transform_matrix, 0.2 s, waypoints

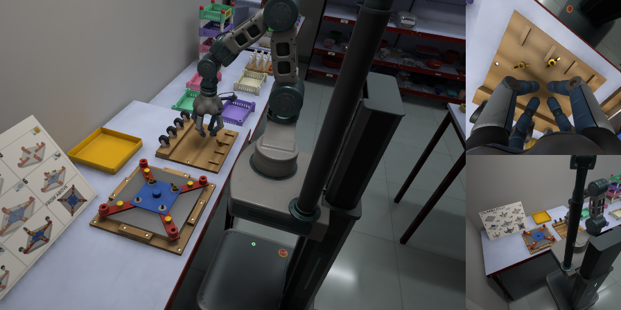R 345 -145 66, 0 1 -100, 21 98 1, 28, tips 0 -23 157, 23 0 157, 0 23 157, -23 0 157. Base. Camera 24 777 754, 17 -75 -63, -95 -29 9
matrix: -0.978 0.207 0.000 0.345 0.206 0.978 0.010 -0.145 0.002 0.010 -1.000 0.066; gripper: 0.028; thumb: 0.000 -0.023 0.157; index: 0.023 0.000 0.157; middle: 0.000 0.023 0.157; ring: -0.023 0.000 0.157
base: 0.000 0.000 0.000

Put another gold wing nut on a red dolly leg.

matrix: -1.000 0.025 0.004 0.345 0.025 1.000 0.004 -0.193 -0.004 0.004 -1.000 0.063
